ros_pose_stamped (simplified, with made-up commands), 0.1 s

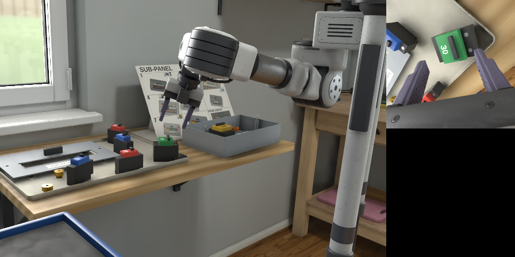R 648 6 132, 35 0 -94, -82 -48 -31, 62. Base. Camera 58 1036 407, 44 -87 -24, -89 -46 4
pose: {position: {x: 0.6476, y: 0.0057, z: 0.1315}, orientation: {x: -0.847, y: 0.501, z: -0.154, w: 0.090}}
gripper: {position: 0.0624}
base: {forward: 0.0000, left: 0.0000, turn_left: 0.000}

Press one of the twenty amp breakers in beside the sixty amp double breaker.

pose: {position: {x: 0.6654, y: 0.0638, z: 0.1271}, orientation: {x: -0.902, y: 0.405, z: -0.130, w: 0.078}}
base: {forward: 0.0001, left: -0.0001, turn_left: 0.000}
